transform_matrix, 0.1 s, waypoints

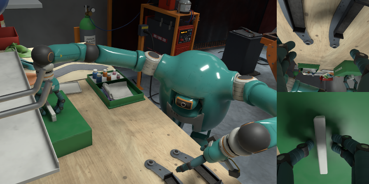R 599 -433 99, 0 -1 -100, -88 48 -1, 34, tips 0 -26 145, 12 25 147, -12 25 147. L 561 143 108, -23 -52 -82, 92 -40 0, 110, tips 0 65 146, 12 -62 147, -12 -63 147. Base. Camera 1126 188 654, -78 -36 -51, -46 89 7
right matrix: -0.478 -0.878 0.005 0.599 -0.878 0.478 -0.008 -0.433 0.005 -0.008 -1.000 0.099; gripper: 0.034; thumb: 0.000 -0.026 0.145; index: 0.012 0.025 0.147; middle: -0.012 0.025 0.147
left matrix: 0.329 0.916 -0.231 0.561 0.753 -0.402 -0.522 0.143 -0.571 -0.002 -0.821 0.108; gripper: 0.110; thumb: 0.000 0.065 0.146; index: 0.012 -0.062 0.147; middle: -0.012 -0.063 0.147
base: 0.000 0.000 0.000

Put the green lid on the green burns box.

right matrix: -0.478 -0.878 0.017 0.599 -0.878 0.478 -0.012 -0.433 0.002 -0.020 -1.000 0.099; gripper: 0.012; thumb: 0.000 -0.010 0.139; index: 0.012 0.013 0.143; middle: -0.012 0.012 0.143
left matrix: 0.325 0.917 -0.231 0.561 0.763 -0.399 -0.509 0.143 -0.559 -0.011 -0.829 0.107; thumb: 0.000 0.064 0.146; middle: -0.012 -0.062 0.147
